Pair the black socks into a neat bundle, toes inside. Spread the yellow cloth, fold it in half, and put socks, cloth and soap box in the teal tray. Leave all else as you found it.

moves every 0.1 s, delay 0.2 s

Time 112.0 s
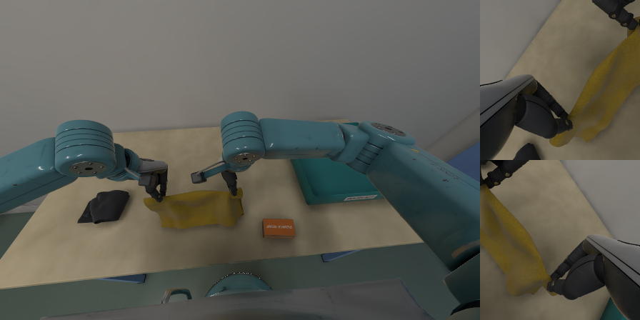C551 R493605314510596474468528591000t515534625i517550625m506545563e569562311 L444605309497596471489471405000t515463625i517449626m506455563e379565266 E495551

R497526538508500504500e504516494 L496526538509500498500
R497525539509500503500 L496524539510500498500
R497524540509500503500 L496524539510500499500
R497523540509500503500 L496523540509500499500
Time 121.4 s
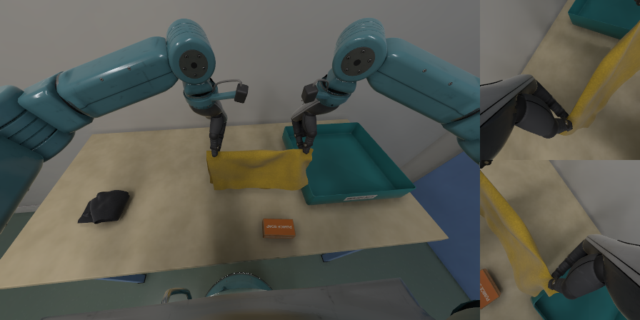C551 R546578328514589456473546585000t515538624i516553626m507545563e610543295 L488579325492588454487453413000t515464625i517448626m507455563e423537303 E495551

R540501496 L541501492
R533501497 L533501494
R524501498 L523501496
R512500499 L512500498
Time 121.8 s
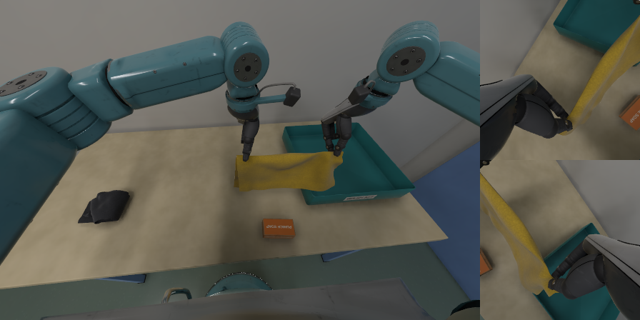C551 R564579326514588455473547584000t515538624i516553626m507545563e620543284 L507579322492588453487452413000t515464625i517448626m507455563e438535304 E495551

hold
hold
hold
hold
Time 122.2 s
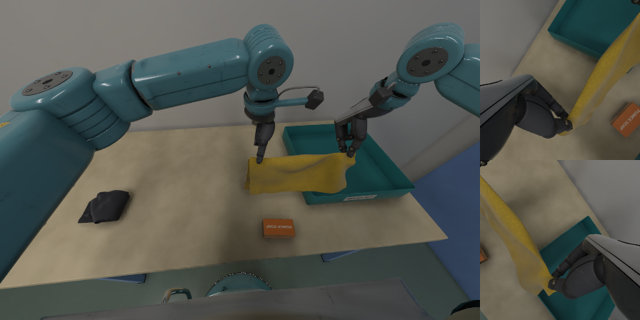C551 R569579326514588455473547584000t515538624i516553626m507545563e622543281 L511579321492588453487452413000t515464625i517448626m507455563e441535304 E495551

hold
hold
hold
hold
